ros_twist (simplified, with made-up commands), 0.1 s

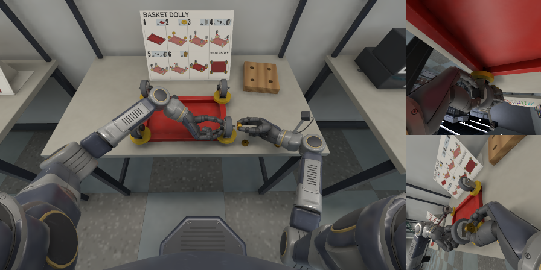R 472 -143 85, -3 100 1, 92 3 -38, 19, tips 15 28 125, 23 62 126, 6 61 126, -10 43 56, -22 42 51. L 469 -59 85, 4 -100 0, 50 2 87, 22, tips 15 -26 125, 24 -63 127, 7 -63 126, -10 -40 66, -21 -39 59. Base. Head 0 57. Camera 103 1 599, 54 0 -84, 0 -100 0

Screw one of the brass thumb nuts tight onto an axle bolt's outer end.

right_twist: {linear: {x: 0.000, y: 0.000, z: 0.000}, angular: {x: 0.00, y: 0.00, z: 0.00}}
right_gripper: {position: 0.004}
right_thumb: {thumb_x: 0.000, thumb_y: 0.000, thumb_z: 0.000}
right_index: {index_x: 0.000, index_y: 0.000, index_z: 0.000}
right_middle: {middle_x: 0.000, middle_y: 0.000, middle_z: 0.000}
right_ring: {ring_x: 0.000, ring_y: 0.000, ring_z: 0.000}
right_little: {little_x: 0.000, little_y: 0.000, little_z: 0.000}
left_twist: {linear: {x: 0.000, y: 0.000, z: 0.000}, angular: {x: 0.00, y: 0.00, z: 0.00}}
left_gripper: {position: 0.005}
left_thumb: {thumb_x: 0.010, thumb_y: -0.081, thumb_z: -0.019}
left_index: {index_x: -0.011, index_y: 0.013, index_z: -0.017}
left_middle: {middle_x: -0.010, middle_y: 0.042, middle_z: -0.018}
left_ring: {ring_x: 0.000, ring_y: 0.000, ring_z: -0.021}
left_little: {little_x: -0.001, little_y: 0.000, little_z: -0.010}
cmd_vel: {linear: {x: 0.000, y: 0.000}, angular: {z: 0.00}}
head: {pan: 0.00, tilt: 0.00}
